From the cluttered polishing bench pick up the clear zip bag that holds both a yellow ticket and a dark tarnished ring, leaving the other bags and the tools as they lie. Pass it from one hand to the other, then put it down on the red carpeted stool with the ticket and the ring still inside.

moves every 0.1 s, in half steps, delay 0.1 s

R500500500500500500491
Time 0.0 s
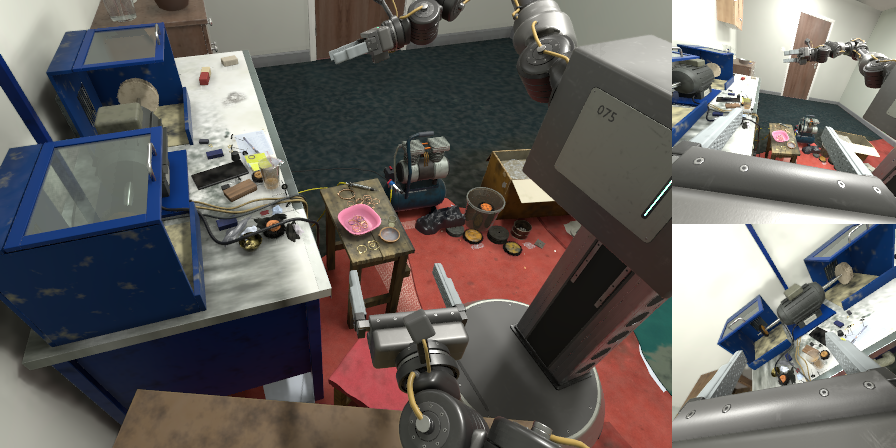C546 R495594477406529480491533594110e602555535 L518610336488507599599501512110e590618257

R496504503498502499500 L502500501501500498500
R492512507496502495482 L503502504503498495500
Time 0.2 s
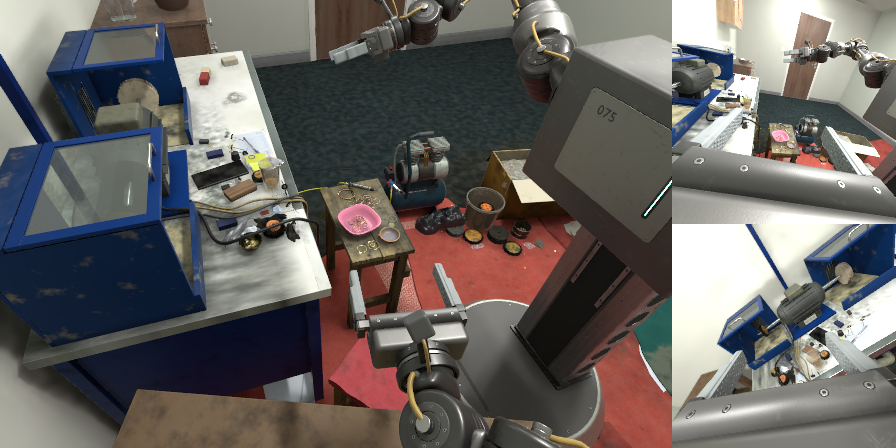C546 R495594477406529480491533594110e602555535 L518610336488507599599501512110e590618257

R480530512491506491500 L506504510506494489500
R469546520487510486492 L511506517509490482500
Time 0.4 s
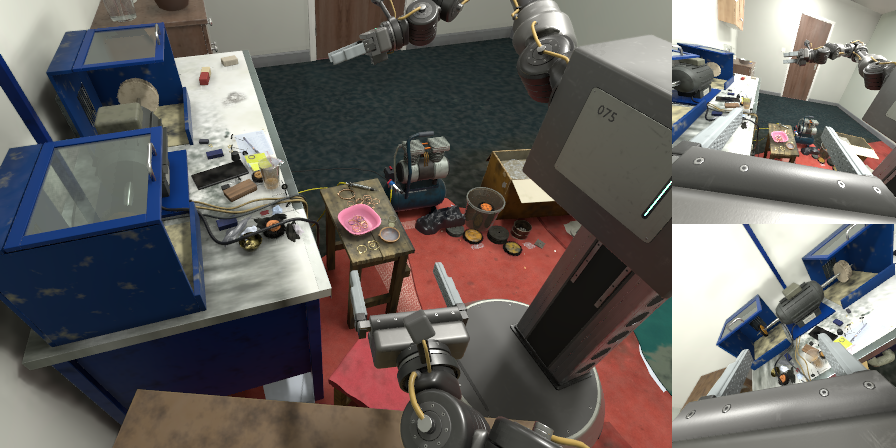C546 R494595478407531481492535593092e602555535 L519611336487506599599499513110e591619257

R457564527482514482500 L516510522511488474500
R450574535477516479491 L517512524514488469500
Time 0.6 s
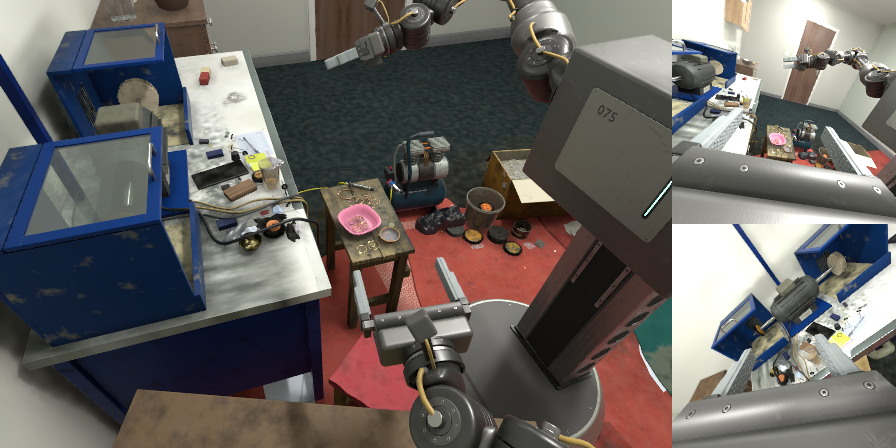C546 R490601480408534483498540592084e598556536 L520611338484504599598492517110e592623257

R447582538476518476500 L518512527517486468500
R448584540474518476491 L517514529517486468500
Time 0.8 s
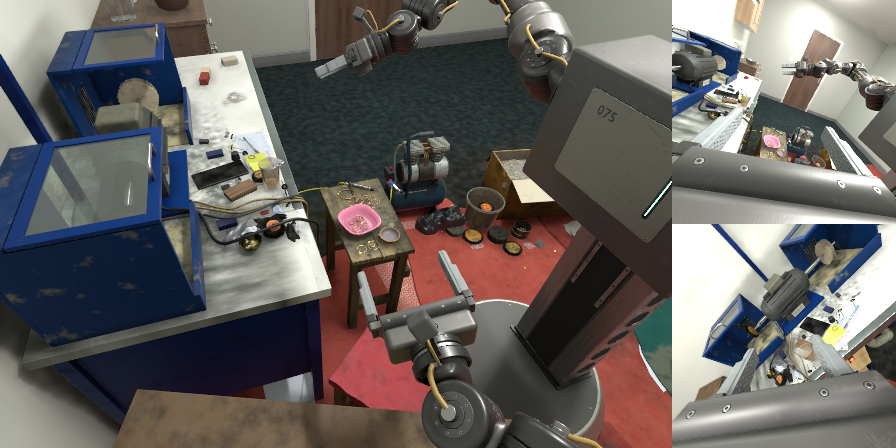C546 R485608483410540485506548588075e593559536 L522612341480501598596480520110e595628258

R448582540476518476500 L517514529515484467500
R449582541476518476491 L516514526515486467500
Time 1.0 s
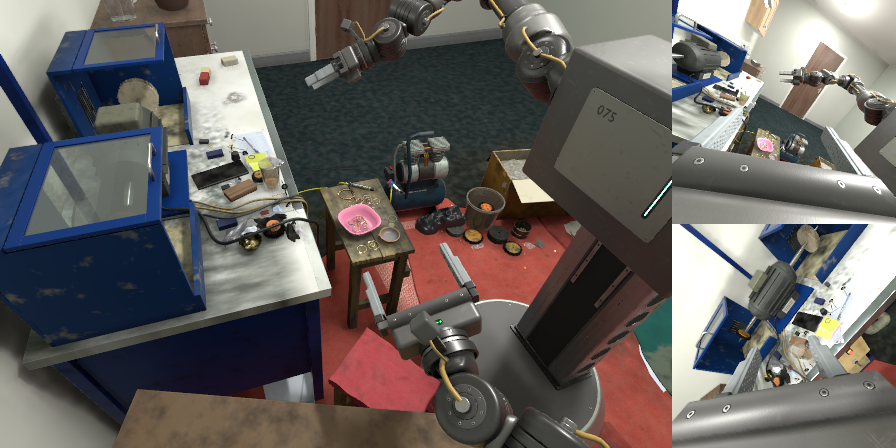C546 R479617487412546487516554583066e587562536 L523614344475498597592468524110e599635260

R450582540476518476500 L518514527517486466500
R450582540474518476491 L515516528517484466500
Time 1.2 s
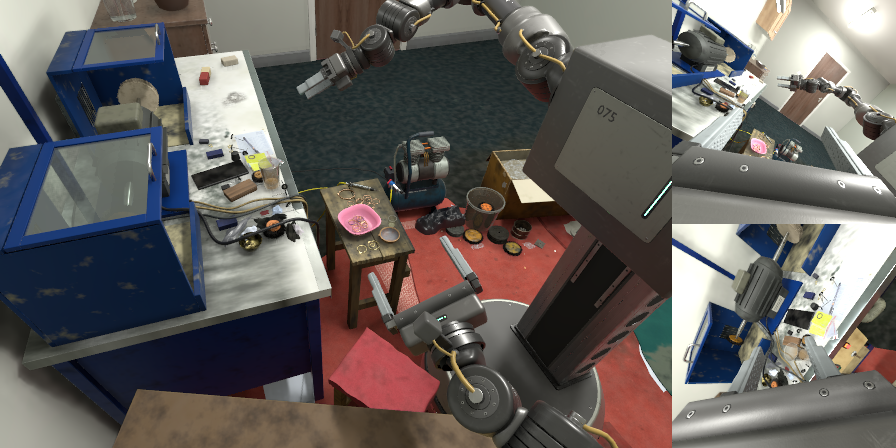C546 R474625491416552488526559577057e582567536 L525615346469497595586456526110e602640262

R450582540474518476500 L515516528517484468500
R450582540476518476492 L515516528517486468500
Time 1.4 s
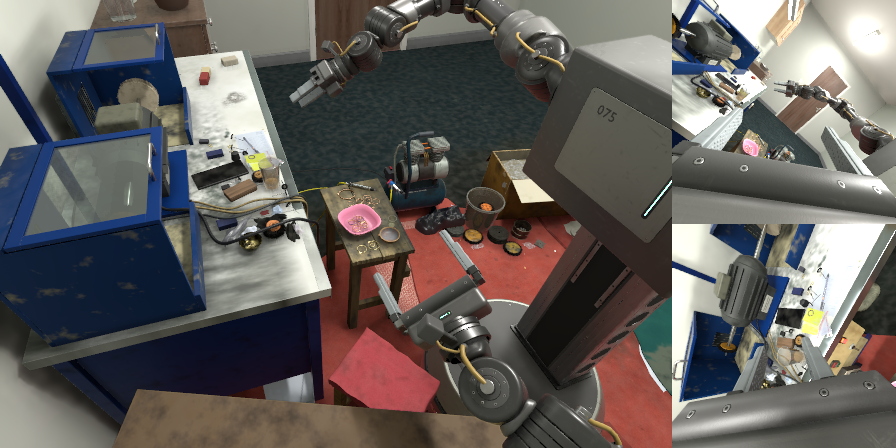C546 R469633495420558488535563569048e578572535 L526617349463495593579445528110e605645264

R449584537477518475500 L515518528517486468500
R451584533477518475491 L513520527515486467500
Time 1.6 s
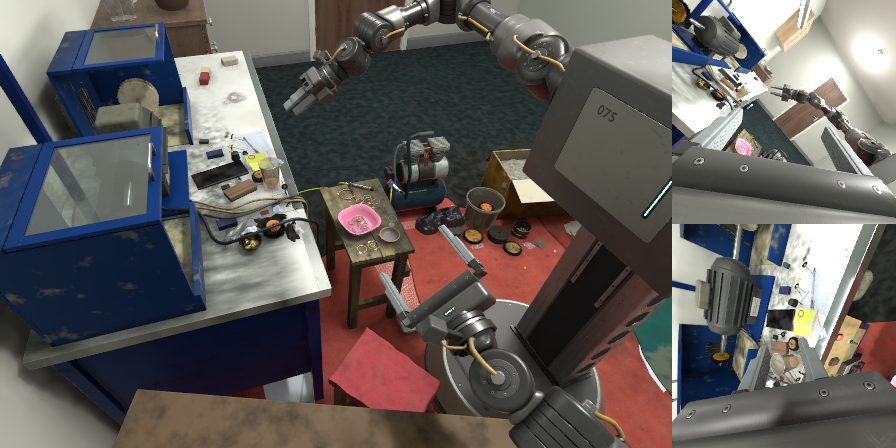C546 R464642499424564487544565562040e573578535 L528618352458494591571435528110e608649266

R450584531476518476500 L513520527515484467500
R451586529476518476491 L513520527515484467500
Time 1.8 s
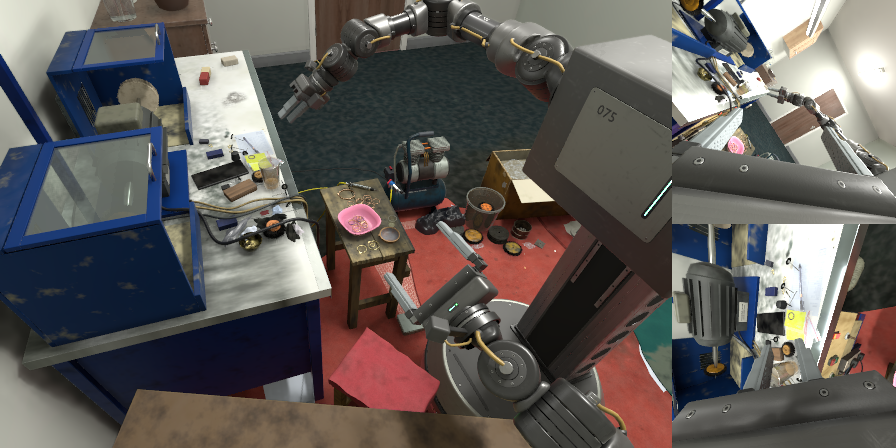C546 R459650502429569486554565553031e567586533 L529620355453495588561426528110e610653269

R452582523476516476500 L513520527515486467500
R454578515477516479500 L511520526517486468500
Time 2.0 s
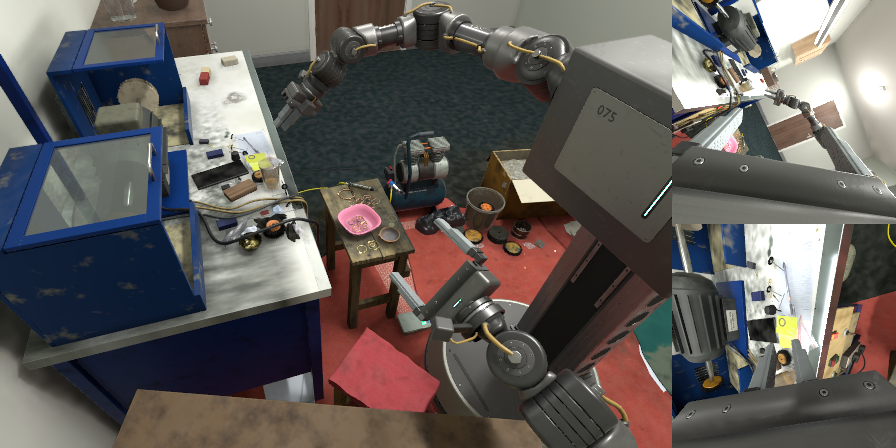C546 R454659505434574484562565544022e561594530 L530623358448496585551418527110e613657272

R461568507482514482500 L510522525516486470500
R470554501487512486500 L510520523512488472500
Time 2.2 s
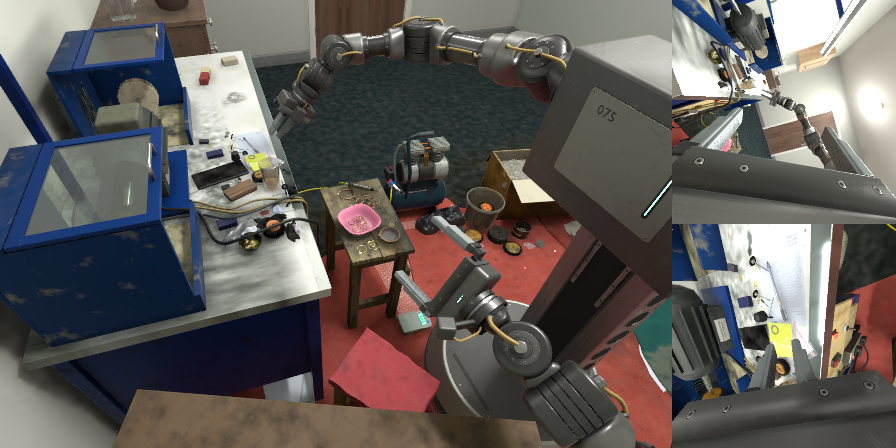C546 R450667506439577481569563536022e555602525 L531625360443497582540412524110e615659275

R479538498490510488500 L509514518509490478500
R488524498495506493500 L505508512507494486500
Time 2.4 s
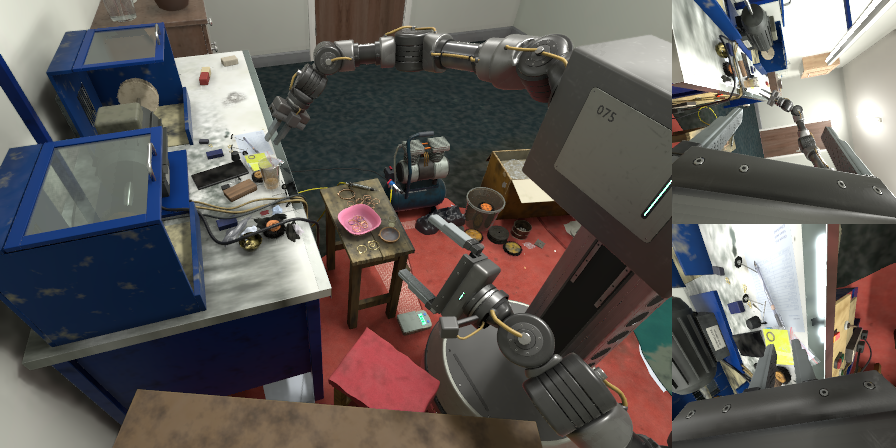C546 R447672506442579480573562530022e549606520 L532627362440499580530407522110e616662277

R493512496497504496500 L502506505504496493500
L501502503
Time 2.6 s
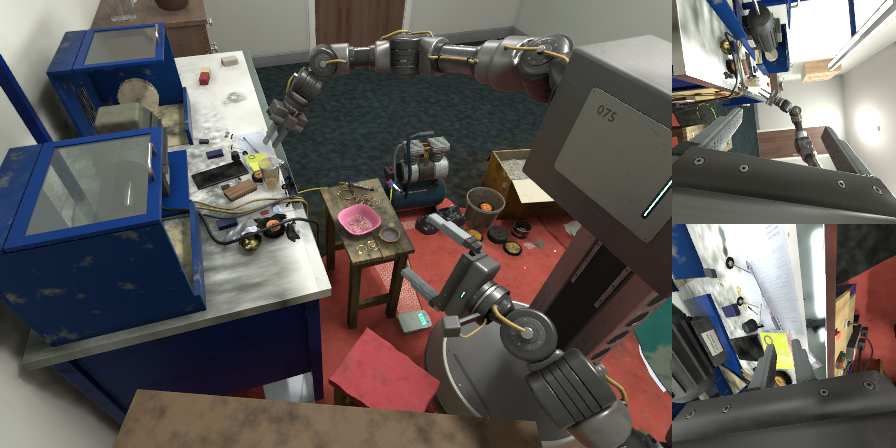C546 R446674506443580479575560528022e546608517 L533627364438500579526406520110e617663279

L502500501500500500500
R499498502500500500500
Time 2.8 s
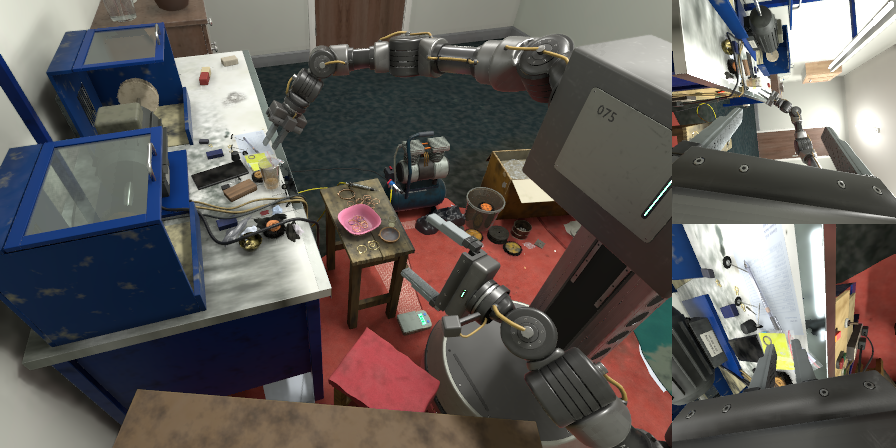C546 R446674505443580480575560527022e546608516 L533628364438500578525406521110e617664280

hold
hold
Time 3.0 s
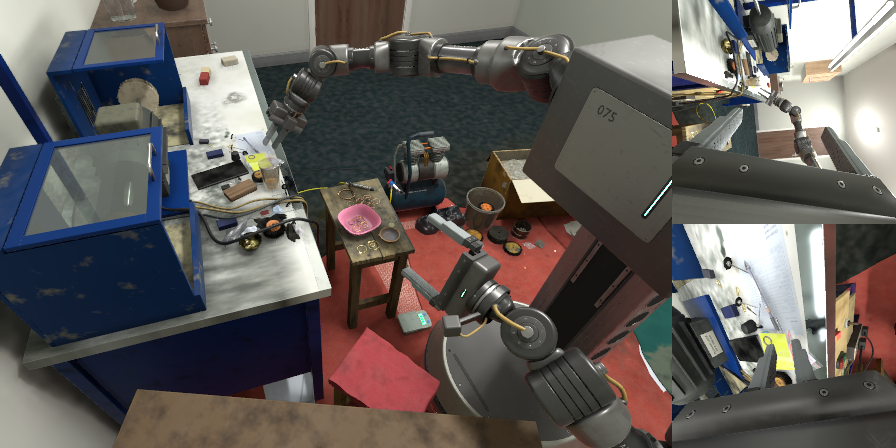C546 R446674506444580480575560527022e546608516 L533627364438500578526405520110e617664280

hold
R501502503
R502506505
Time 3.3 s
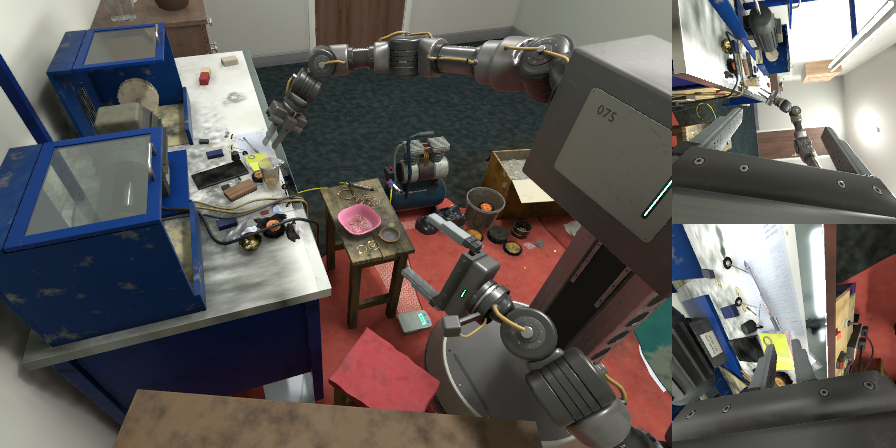C546 R445674506444580480575560527022e545608516 L533627364438500578526406520110e617664280

R502510505
R502510505
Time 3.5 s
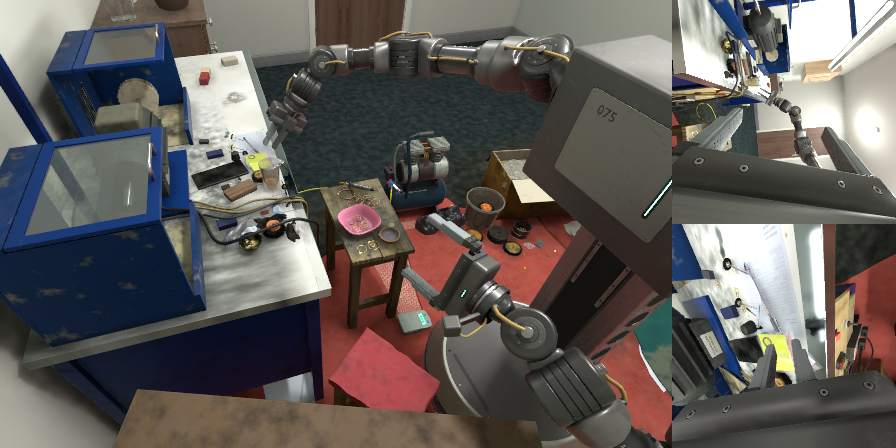C546 R446675506444580480575560527022e545608516 L533627364438500578526406520110e617664280

R502508505
R503508506
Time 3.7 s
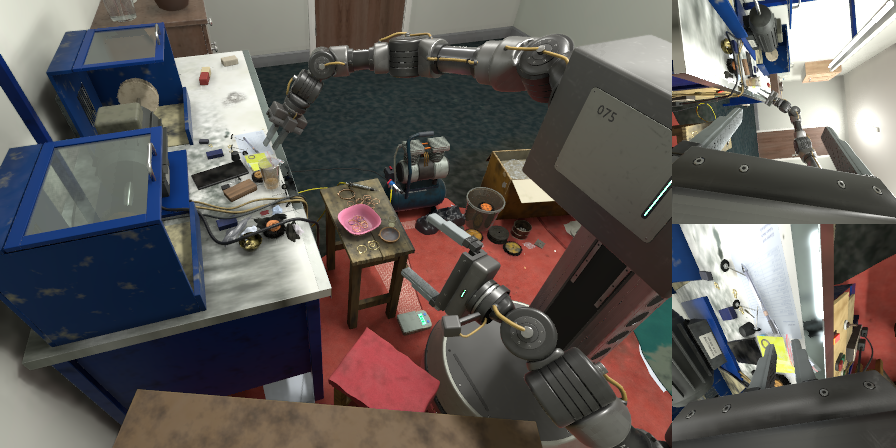C546 R446676507443580479575560527022e545609516 L533627364438500578526406521110e617664280

R503510504
R502512501
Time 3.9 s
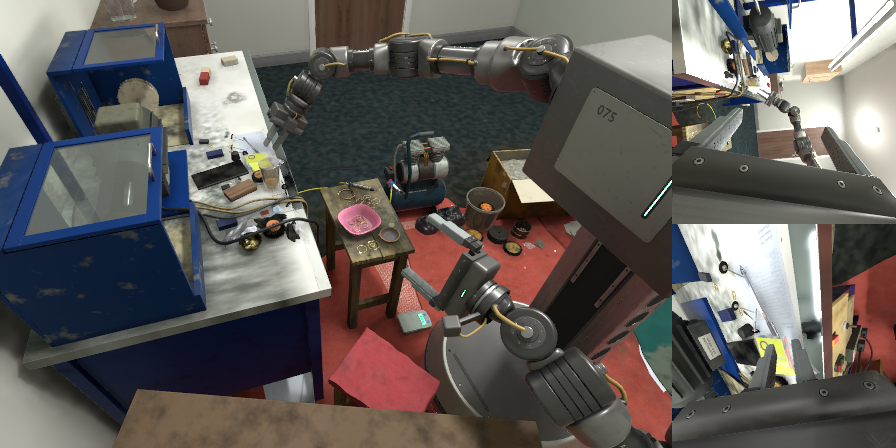C546 R446677507443580480575560527022e546609516 L533627364438500578526406520110e617664280

R499512497
R498512499
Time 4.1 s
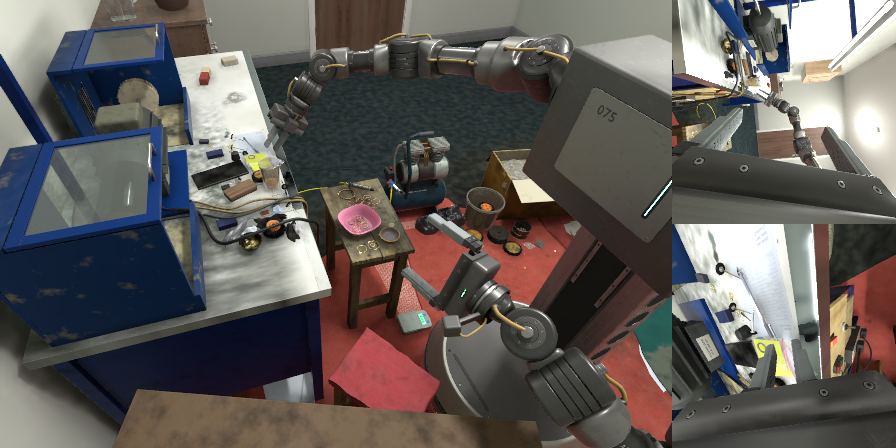C546 R446678508444580480575560527022e546610516 L533627364438500578526406521110e617664280

R500512500
R500512500
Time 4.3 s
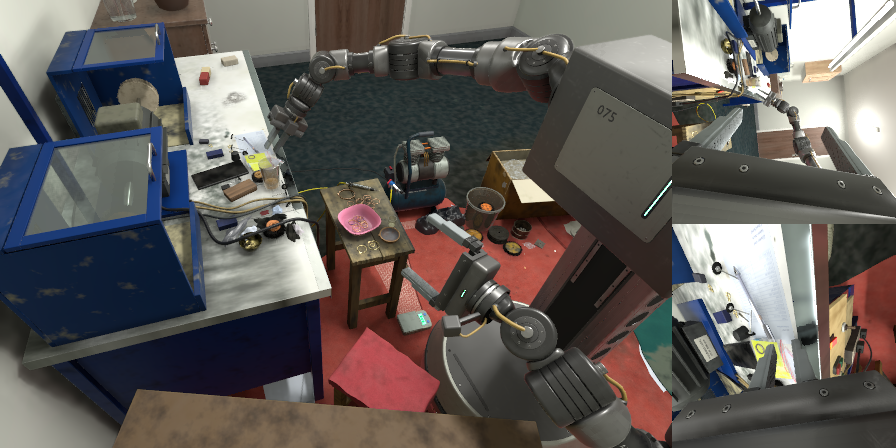C546 R446679507444580480575560527022e545610515 L533627364438500578526406521110e617664280

R500512500
R500500500
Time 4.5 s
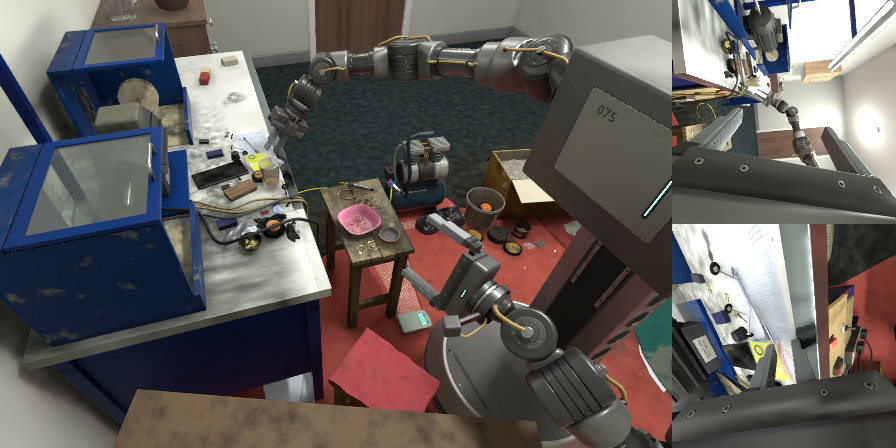C546 R446680507443580479575560527022e545611515 L533627364438500579526406520110e617663280

hold
R500500500
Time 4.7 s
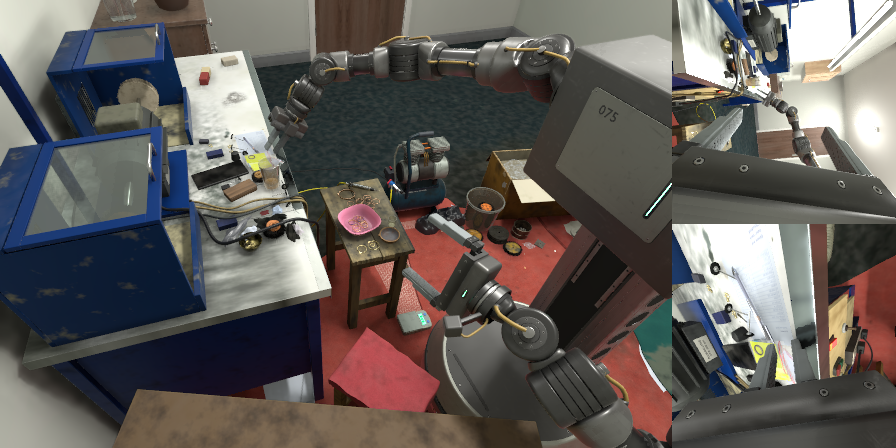C546 R446680507443580480575560527022e545611515 L533627364438500579526406520110e617663280

hold
hold
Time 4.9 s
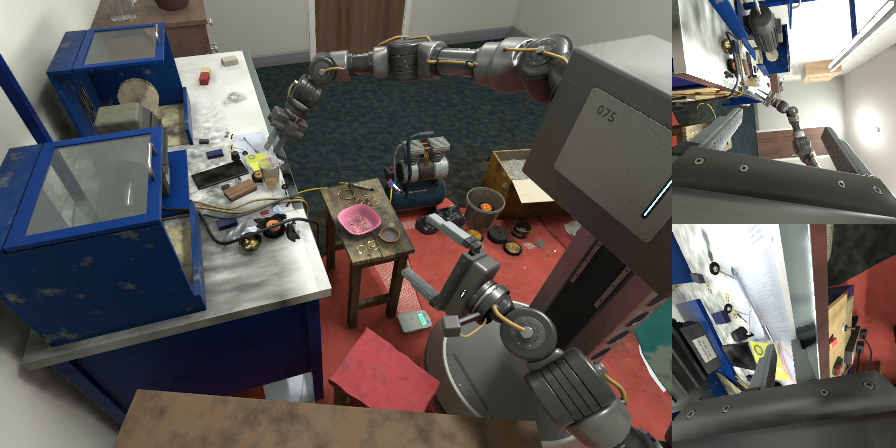C546 R446680507444580480575560527022e545611515 L533628364438500578526406520110e617664280

hold
R493498496
R487496491
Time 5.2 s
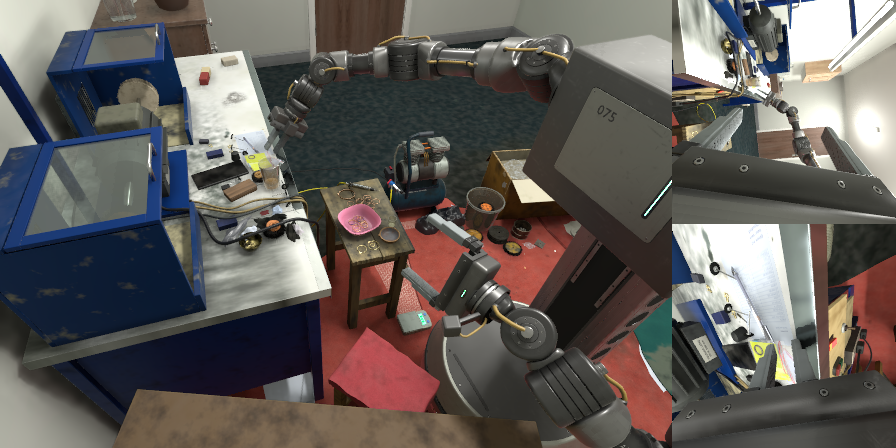C546 R446680507444580480575560527022e545611515 L533627364438500578526406520110e617664280

R480496490
R481498493
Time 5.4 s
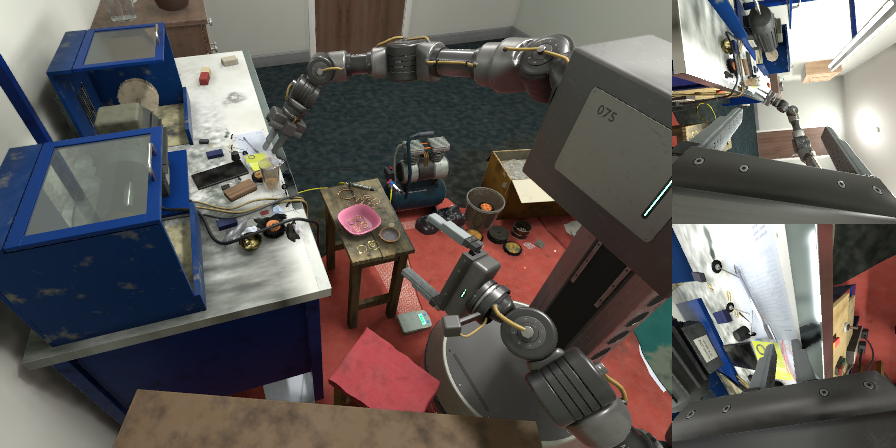C546 R444679506444580480575560527022e544611514 L533627364438500578526406521110e617664280

R481498493
R481500493
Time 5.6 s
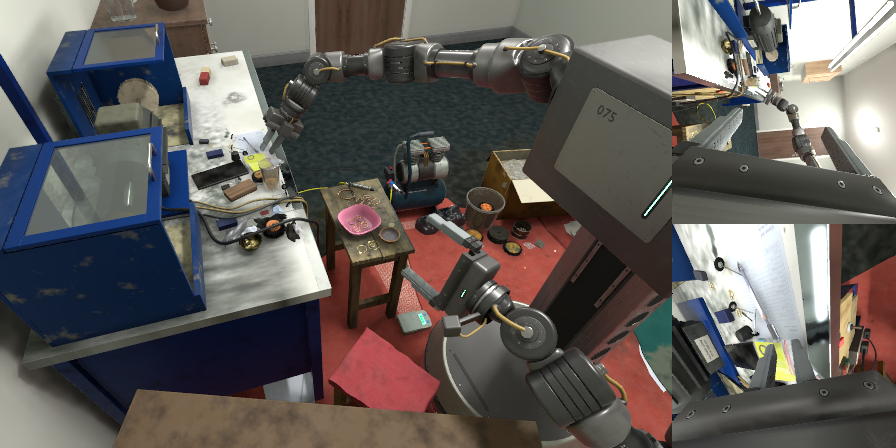C546 R442679506444580479575560527022e542611512 L533627364438500578526406521110e617664280

R483500494
R485500494
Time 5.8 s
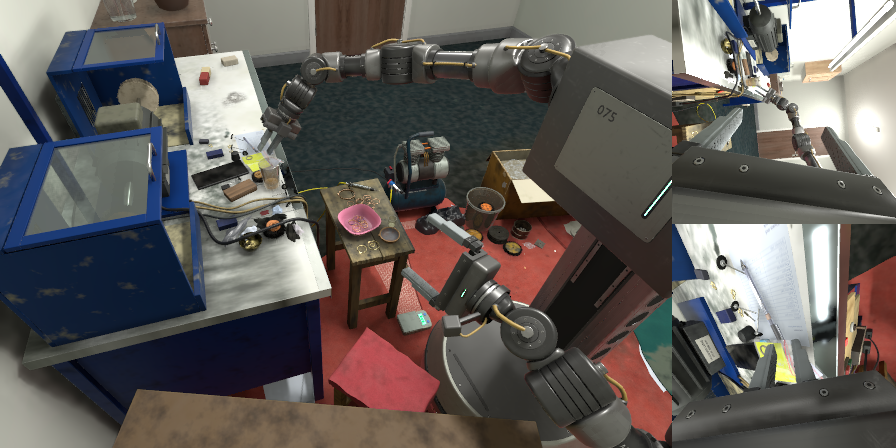C546 R440679505444580479575560527022e540611510 L533627364438500578526406521110e617664280

R496498498
R503498499
